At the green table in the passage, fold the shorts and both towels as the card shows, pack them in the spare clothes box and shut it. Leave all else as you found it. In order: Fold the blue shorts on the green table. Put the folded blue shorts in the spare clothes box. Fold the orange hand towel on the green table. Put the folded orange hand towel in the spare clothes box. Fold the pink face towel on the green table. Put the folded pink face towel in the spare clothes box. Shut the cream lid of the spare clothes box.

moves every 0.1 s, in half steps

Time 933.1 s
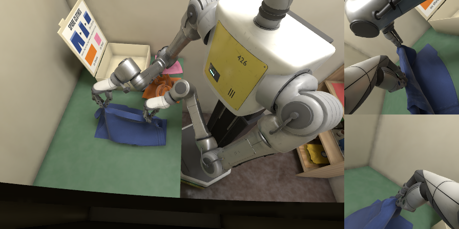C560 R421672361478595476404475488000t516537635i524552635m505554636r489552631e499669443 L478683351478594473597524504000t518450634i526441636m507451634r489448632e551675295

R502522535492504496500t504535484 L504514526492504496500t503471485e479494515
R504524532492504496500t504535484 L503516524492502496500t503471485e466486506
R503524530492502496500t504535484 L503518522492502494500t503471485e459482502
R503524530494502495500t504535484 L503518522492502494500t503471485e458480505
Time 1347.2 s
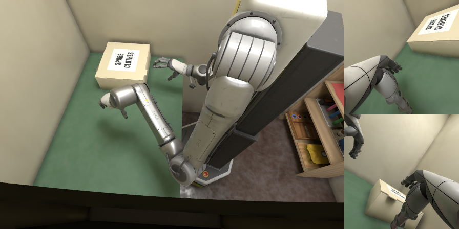C560 R491680422429568521435426520104t509490633i525611635m507613635r489613632e612650458 L437678357500600500584500446104t509510633i525388635m506388635r489387631e518650284

R513492494499500496500 L506492500
R513492494 L504492501
R507494496
hold
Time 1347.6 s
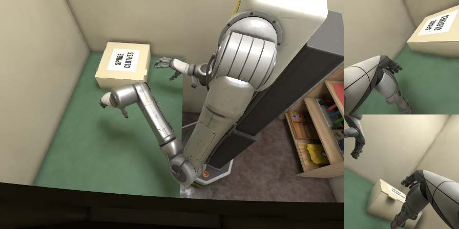C560 R493678421431569521434428520104t509490633i525611635m507613635r489613632e614650457 L438676357500600500584500446104t509510633i525388635m506388635r489387631e518650284

L502498499
hold
hold
hold
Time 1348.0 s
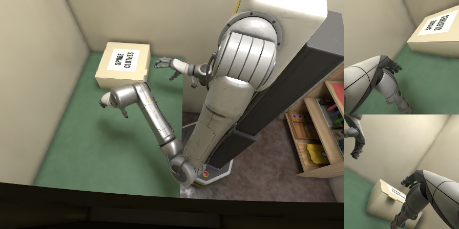C560 R493678421431569521434428520104t509490633i525611635m507613635r489613632e614650457 L438676357500600500584500446104t509510633i525388635m506388635r489387631e518650284

hold
hold
hold
hold
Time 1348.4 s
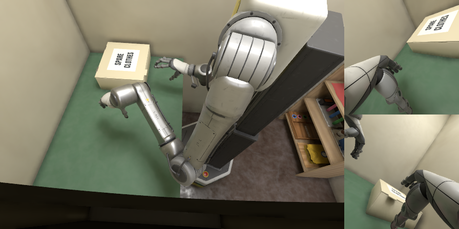C560 R493678420431569521434428520104t509490633i525611635m507613635r489613632e614650457 L438676357500600500584500446104t509510633i525388635m506388635r489387631e518650284

done
